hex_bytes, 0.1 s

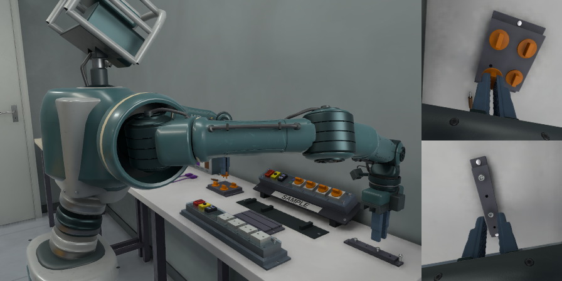R 411 383 756, 0 100 0, 82 0 58, 17. L 53 368 1283, 1 100 0, -78 1 -62, 7. Base. Camera 1288, 0 18 98, 100 1 0

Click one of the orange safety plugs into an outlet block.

800800800800800800D8F8A288A75F7FB7F580DFFF800800800
